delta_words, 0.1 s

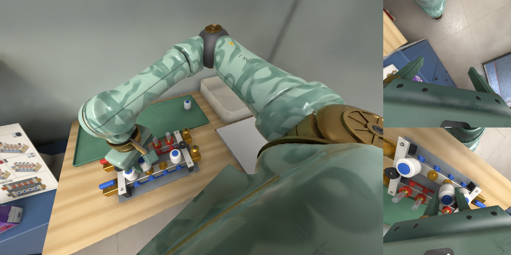R -150 380 177, 2 100 1, -39 2 -92, 36. L -445 285 -274, -1 100 0, -31 0 -95, 110. Base. Head -42 50. Camera 1408, 0 77 64, 100 0 0

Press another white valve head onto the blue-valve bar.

R down 5 tipaway 0 close 6 L right 0
